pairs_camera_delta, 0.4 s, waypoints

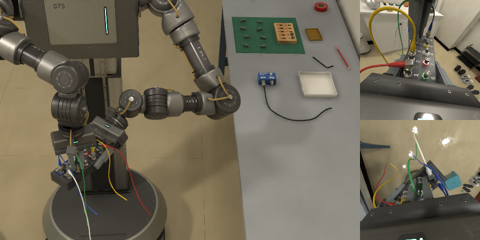R -286 125 1638, -1 76 65, -94 22 -27, 13. L -267 111 1710, -57 77 -30, -79 -41 46, 70. Camera 1424, 1 -76 -65

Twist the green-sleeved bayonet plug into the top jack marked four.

R: position x=+0 y=-1 z=+0 rotation rx=+0.0 ry=+0.2 rz=+0.1 grip=+15 | L: position x=+0 y=-1 z=-1 rotation rx=-0.3 ry=-0.3 rz=-0.1 grip=-10
